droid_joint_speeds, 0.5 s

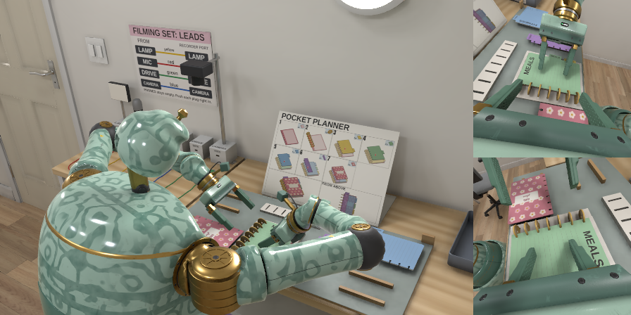R joints 100 31 -107 93 -63 48 -77, 501 -4 843, -15 71 -69, 98 21 0, 64. L joints 109 56 -113 119 -76 28 -41, 480 92 894, 17 -77 -62, -98 -21 0, 110. Torso joints 227. Base. Camera -329 -786 1739, 60 64 -48, 71 -71 -7

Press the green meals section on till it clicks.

[0.16, 0.07, 0.01, 0.08, -0.01, 0.02, 0.20, 0.42, 0.00, 0.00, 0.00, 0.00, 0.00, 0.00, 0.00, 0.00, 0.001, 0.000, 0.000, 0.000]
